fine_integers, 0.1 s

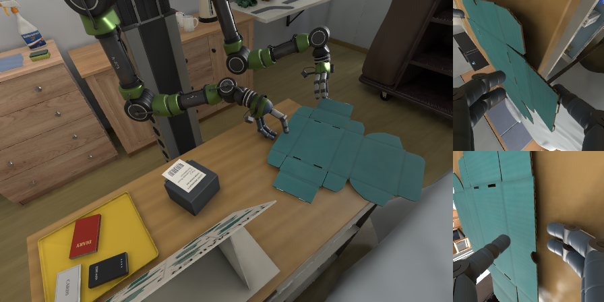R 531 59 857, 66 13 -74, -73 -15 -67, 45, tips 0 -31 145, 12 31 146, -12 31 146. L 559 314 879, 49 -65 -58, 3 68 -73, 56, tips 0 37 145, 12 -36 147, -12 -36 147. Base. Camera 867 -492 1430, -52 46 -72, 71 70 -8
53076,5868,85709,-19397,15877,-6098,4476,0,-3122,14532,1151,3064,14637,-1151,3063,14637,55884,31422,87910,-2368,24269,-10759,5575,0,3700,14527,1152,-3585,14689,-1152,-3585,14689,0,0,0

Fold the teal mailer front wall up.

55154,6287,85582,-19403,15877,-6097,4487,0,-3120,14578,1151,3098,14643,-1151,3098,14643,55836,31486,89765,-2348,24273,-10801,5559,0,3748,14513,1152,-3587,14744,-1151,-3587,14744,7,13,4
